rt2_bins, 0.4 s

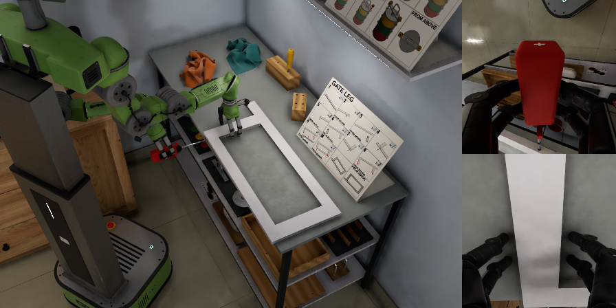R 570 -333 17, 0 0 -100, -58 -82 0, 79, tips 19 -48 147, 18 47 147, -18 48 147, -18 -48 146. L 316 -173 13, 0 -41 -91, 55 76 -34, 34, tips 20 25 144, 18 -26 144, -18 -24 144, -18 26 145. Base. Camera -734 -1097 1463, 59 34 -73, 50 -87 -1

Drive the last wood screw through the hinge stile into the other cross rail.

0 128 128 126 128 128 128 130 128 137 128 128 120 128 128 120 128 128 137 128 136 122 128 128 128 128 216 128 128 128 128 128 128 128 128 128 128 128 128 128 128 128
